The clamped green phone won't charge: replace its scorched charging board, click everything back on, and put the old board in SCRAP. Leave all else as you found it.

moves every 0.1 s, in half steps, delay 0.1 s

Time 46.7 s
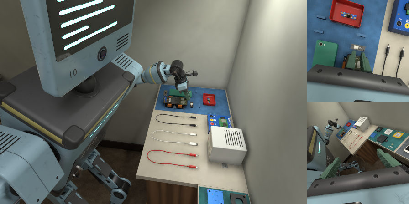C538 R484608283543551574572530437110e394619239 L555679489540591494484500401014e462657504

L502504500500500500540
L508510499500500500540
L514516497500500500540
L514518497500500500528
L514518499
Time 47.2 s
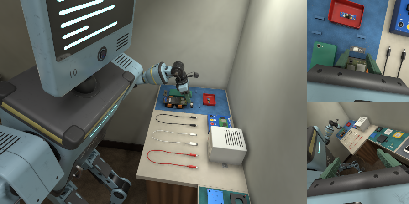C538 R484608283543551574572530437110e394619239 L557682489540591493484500401057e463657504

L514516499500500498500
L514516497
L514516497
L512516499
L508516499
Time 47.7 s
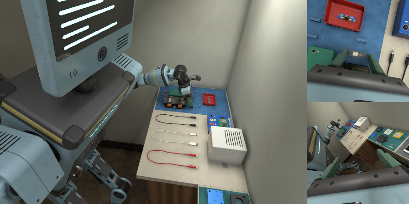C538 R484608283543551574572530437110e394619239 L561686488541591494484500401064e465658503

L504514498
L502514500
L500512500
hold
L500500500
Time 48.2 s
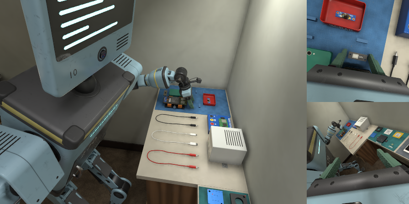C538 R484608283543551574572530437110e394619239 L562690488541591494484500401064e466659503

hold
hold
L500500500500500500478
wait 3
L500492500
L500478500
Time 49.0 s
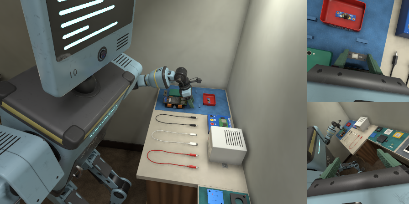C538 R484608283543551574572530437110e394619239 L562690488541591493484500401055e466659503

L494458501
L482438502
L463432504
L441436506
L425448510
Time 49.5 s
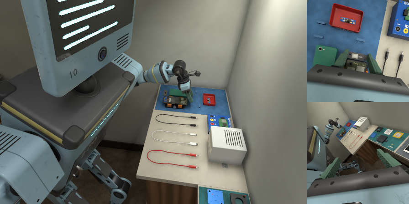C538 R484608283543551574572530437110e394619239 L557677489541591494484500401055e465656505

L414464513
L408482513e418504492
L406498513e407502486
L410514513
L422530512
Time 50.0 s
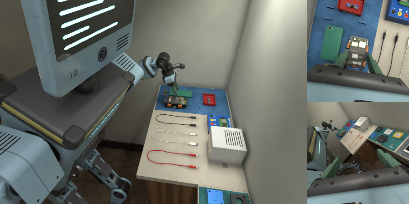C538 R484608283543551574572530437110e394619239 L534669492541591494485501401055e445657503

L447538509
L473540505
L492536503
L498530502
L500520500
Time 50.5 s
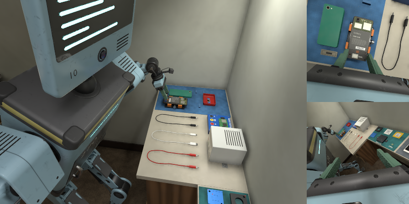C538 R484608283543551574572530437110e394619239 L521678494541591494485500401055e430661494

hold
L500502500
hold
hold
L500504500498498500500
L500510500
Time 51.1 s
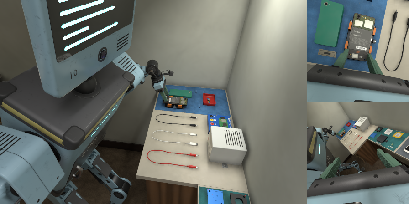C538 R484608283543551574572530437110e394619239 L521681494541591494485500401055e429662493

L498514500
L498514500500498500500
L498514500
L498518500
hold
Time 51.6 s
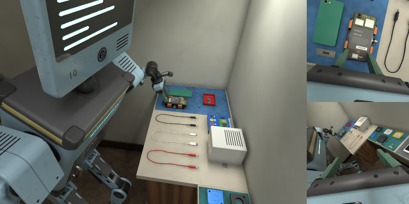C538 R484608283543551574572530437110e394619239 L521683494542591494486500401055e428663491

hold
L498510500
L500504500
hold
hold
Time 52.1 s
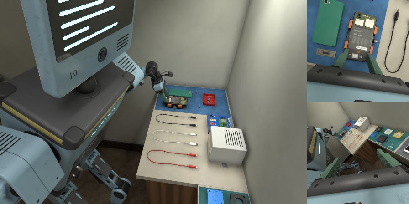C538 R484608283543551574572531437110e394619239 L521683494541591494486500401055e428663491

hold
L500500500500500500500
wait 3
L500500500500500500511
hold
hold
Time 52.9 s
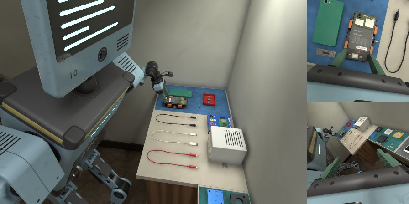C538 R484608283543551574572530437110e394619239 L521683494541591495486500401066e428663491

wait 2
L500488502
L500472504498500502500
L502466524
L503472551500500502500
L505484573502502504500
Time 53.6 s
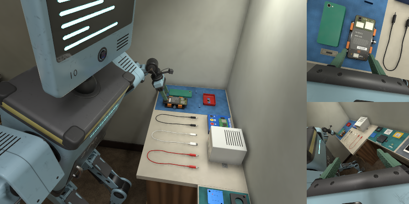C538 R484608283543551574572530437110e394619239 L521678496541591494486499401066e430661494

L505498587502502504500
L505518585502500504500
L503534571502500504500
L501540544
L500536518502500500500
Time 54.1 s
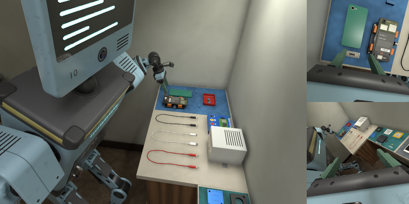C538 R484608283543551574572530437110e394619239 L522680517537593494485499401066e433656500

L500524504
hold
L500502500
hold
hold
L500510500
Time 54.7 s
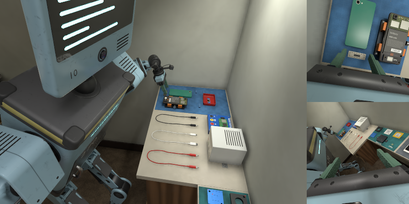C538 R484608283543551574572530437110e394619239 L522685519537593494485500401066e433657499

L500522500e499514490
L500526502
L500520502
L500510500
hold
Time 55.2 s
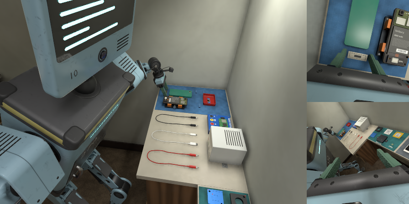C538 R484608283543551574572530437110e394619238 L522690520537593494485500401066e432659497

hold
L500500500500500500479
hold
hold
hold
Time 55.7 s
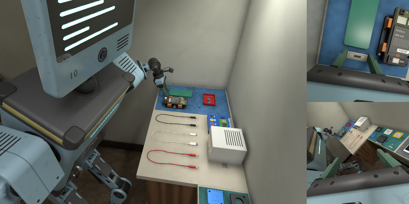C538 R484608283543551574572530437110e394619238 L522690519537593494485500401058e432659497

L500494500
L500480498
L501462492
L500442480
L498434462
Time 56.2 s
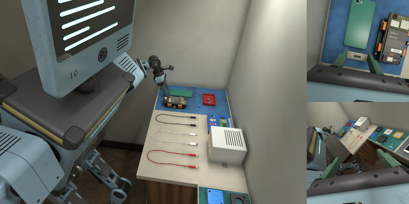C538 R484608283543551574572530437110e394619238 L522684518537593494485500401058e433658498

L497442435
L496460417
L497486411e501514490
L498510421
L497526447
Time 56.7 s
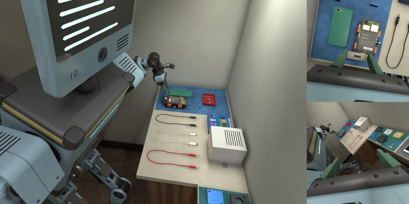C538 R484608283543551574572530437110e394619239 L521674499537593495485501401058e433657499

L498534476
L499532492
L498524498
hold
hold
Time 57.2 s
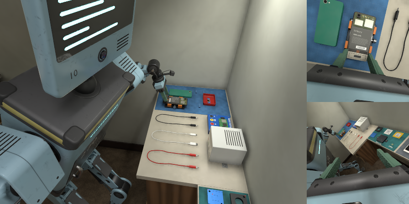C538 R484608283543551574572530437110e394619239 L521681494537593495485500401058e430660495

hold
L500504500
L500508498
L500508500498498502500
hold
L502506504
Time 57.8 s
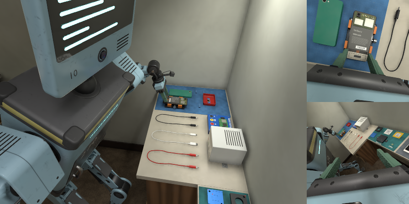C538 R484608283543551574572530437110e394619239 L521682493537593494485500401058e430660495

L501506508500500500500
L501510506
L500508500
hold
hold
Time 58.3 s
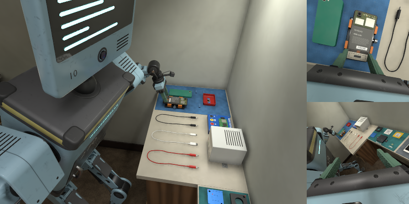C538 R484608283543551574572530437110e394619239 L521682494537593494485500401058e430660495

L500510500
L500514500
L500518500
L498520502
hold
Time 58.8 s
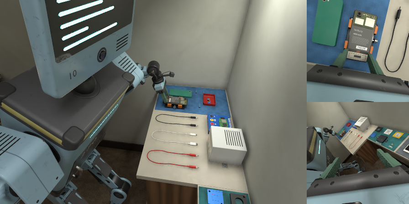C538 R484608283543551574572530437110e394619239 L521683494538592495485500401058e430660494

hold
L500512500
L500506500
L500504500
hold
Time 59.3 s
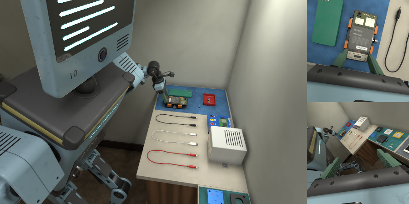C538 R484608283543551574572530437110e394619239 L521683494537593494486500401058e430660494

hold
L500504500500500502526
hold
hold
hold
hold
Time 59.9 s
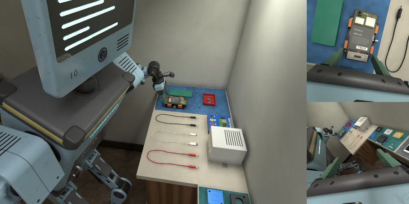C538 R484608283543551574572530437110e394619239 L521683494537593494486500401084e430660494

hold
L502490500
L502474502
L513464511
L531462527
L550470545500500498500
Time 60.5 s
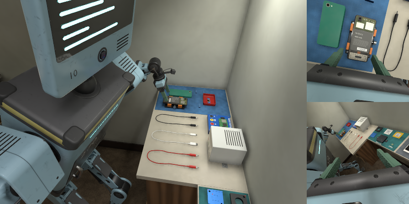C538 R484608283543551574572530437110e394619238 L523678495537593494485500401084e432659497

L562482559
L566496563500500496500
L568506563
L562520559500502496500
L553534550e538500506
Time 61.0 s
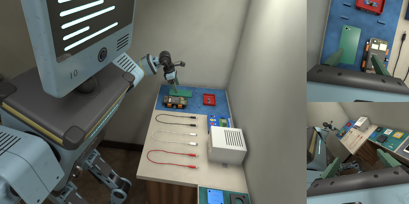C538 R484608283543551574572530437110e394619239 L540675512539592494485500401084e447654506

L535540534
L516540516
L504528504
L498514500
hold
